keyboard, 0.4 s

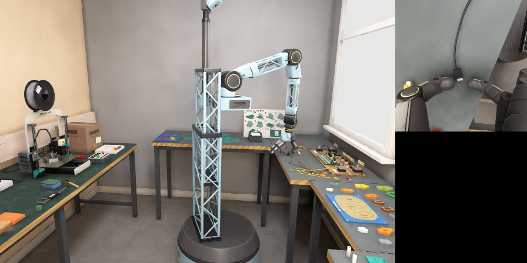R 696 627 2045, -5 100 -1, -100 -5 -4, 24, tips 0 -25 158, 30 124 158, 0 22 160, -30 123 158. Base. Camera 635, 0 21 98, 100 0 0

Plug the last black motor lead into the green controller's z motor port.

> r36 index 0 1 -1
